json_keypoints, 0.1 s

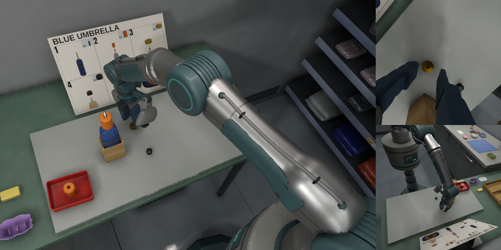R 685 -31 74, -21 -4 -98, -96 -17 22, 42. Base. Camera 219 310 1015, 30 -43 -85, -69 -71 12
{"arm": {"points": [710.5, -25.8, 191.3, 714.8, -25.5, 67.4, 655.6, -36.3, 80.7]}, "base": [0.0, 0.0, 0.000]}

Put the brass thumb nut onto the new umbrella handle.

{"arm": {"points": [712.4, -27.2, 166.7, 716.3, -25.8, 42.9, 657.0, -36.2, 56.2]}, "base": [0.1, -0.1, 0.000]}
